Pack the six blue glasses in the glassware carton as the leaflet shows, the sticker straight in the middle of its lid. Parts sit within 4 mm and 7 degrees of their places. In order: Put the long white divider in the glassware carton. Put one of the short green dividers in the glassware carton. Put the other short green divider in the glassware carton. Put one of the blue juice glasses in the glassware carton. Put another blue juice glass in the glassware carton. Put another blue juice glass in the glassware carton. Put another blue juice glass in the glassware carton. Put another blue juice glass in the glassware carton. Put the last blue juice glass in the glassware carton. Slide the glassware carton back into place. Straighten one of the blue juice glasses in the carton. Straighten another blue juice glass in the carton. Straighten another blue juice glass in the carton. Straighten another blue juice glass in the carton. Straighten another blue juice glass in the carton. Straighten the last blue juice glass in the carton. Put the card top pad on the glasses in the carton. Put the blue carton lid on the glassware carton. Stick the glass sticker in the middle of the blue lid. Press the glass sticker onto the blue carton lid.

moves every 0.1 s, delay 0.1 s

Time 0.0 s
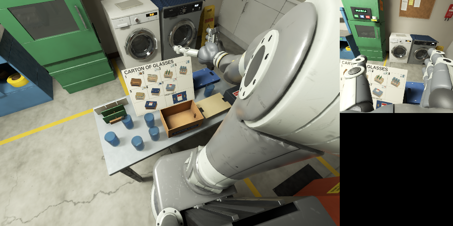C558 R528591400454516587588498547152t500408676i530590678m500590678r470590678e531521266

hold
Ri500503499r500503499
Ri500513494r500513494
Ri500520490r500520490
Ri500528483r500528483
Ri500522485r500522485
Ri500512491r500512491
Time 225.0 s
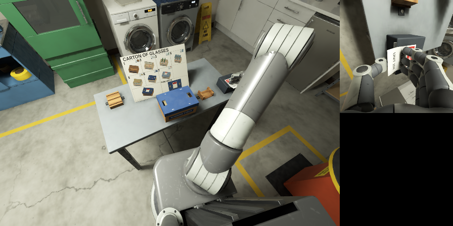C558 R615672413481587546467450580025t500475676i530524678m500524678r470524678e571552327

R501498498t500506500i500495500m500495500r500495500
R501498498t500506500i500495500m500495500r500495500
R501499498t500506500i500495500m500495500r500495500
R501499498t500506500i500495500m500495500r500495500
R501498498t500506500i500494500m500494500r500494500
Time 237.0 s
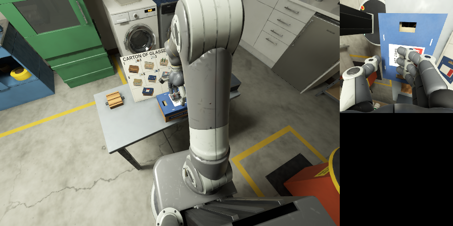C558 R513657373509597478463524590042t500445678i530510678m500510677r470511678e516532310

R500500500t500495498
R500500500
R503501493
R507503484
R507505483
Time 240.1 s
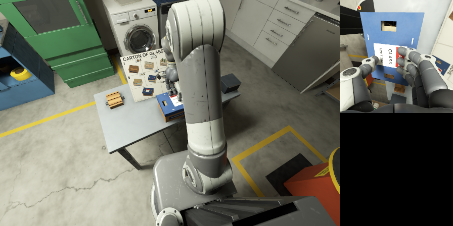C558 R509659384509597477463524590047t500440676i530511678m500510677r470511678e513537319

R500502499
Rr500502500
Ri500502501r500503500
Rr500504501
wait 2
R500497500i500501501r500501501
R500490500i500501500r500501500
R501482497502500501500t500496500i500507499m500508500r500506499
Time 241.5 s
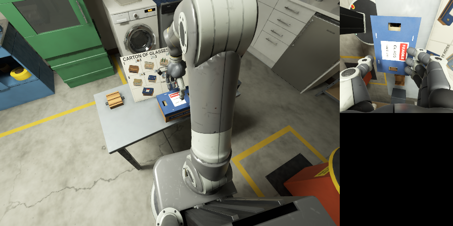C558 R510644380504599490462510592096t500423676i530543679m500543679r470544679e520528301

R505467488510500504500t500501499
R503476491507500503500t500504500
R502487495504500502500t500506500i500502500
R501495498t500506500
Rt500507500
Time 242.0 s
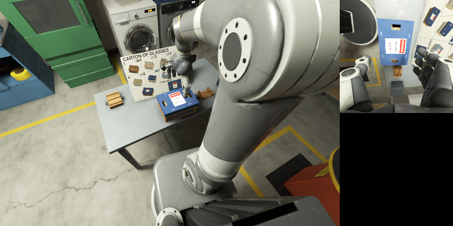C558 R513629375497600508462491592119t500420676i530562678m500563678r470563678e529521279

Rt500507500
Rt500507500
Rt500507500
Rt500507500
hold
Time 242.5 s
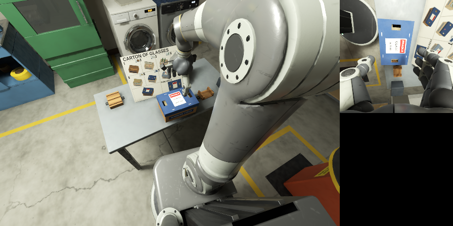C558 R513628375496600508462491592109t500430676i530563678m500563678r470563678e529521279

hold
Rt500501500
hold
hold
hold
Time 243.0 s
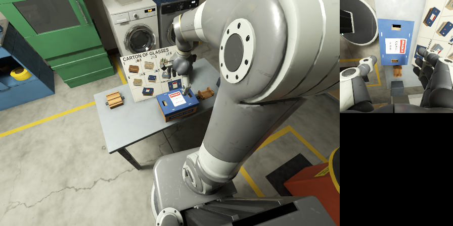C558 R513628375497600508462491592105t500434676i530563678m500563678r470563678e529521279

hold
hold
hold
hold
hold
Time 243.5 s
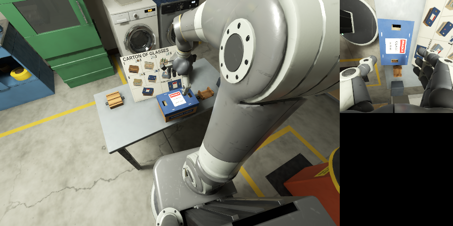C558 R513628375497600508462491592105t500434676i530563678m500563678r470563678e529521279

done
